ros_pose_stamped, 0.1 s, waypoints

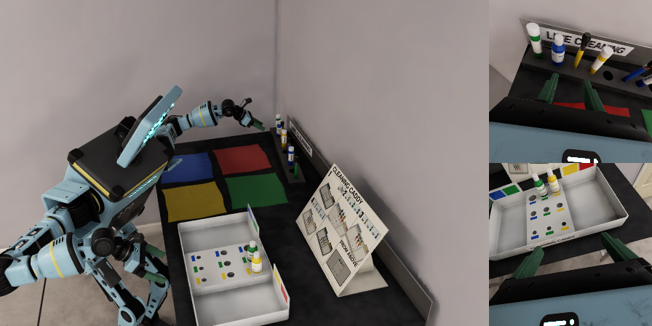R 468 -272 153, 61 48 -64, 62 -78 0, 110. L 278 824 120, 64 51 -58, 62 -78 0, 46. Base. Camera 1242 -1085 1216, -42 74 -53, 88 48 -2
right_pose: {position: {x: 0.4676, y: -0.2723, z: 0.1530}, orientation: {x: -0.853, y: -0.299, z: -0.404, w: 0.139}}
right_gripper: {position: 0.1100}
left_pose: {position: {x: 0.2778, y: 0.8238, z: 0.1205}, orientation: {x: -0.838, y: -0.294, z: -0.434, w: 0.151}}
left_gripper: {position: 0.0456}
base: {forward: 0.0000, left: 0.0000, turn_left: 0.000}

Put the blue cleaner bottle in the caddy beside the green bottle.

right_pose: {position: {x: 0.4674, y: -0.2720, z: 0.1537}, orientation: {x: -0.856, y: -0.296, z: -0.401, w: 0.139}}
left_pose: {position: {x: 0.2698, y: 0.8593, z: 0.1105}, orientation: {x: -0.839, y: -0.289, z: -0.435, w: 0.149}}
base: {forward: -0.0001, left: 0.0001, turn_left: 0.000}
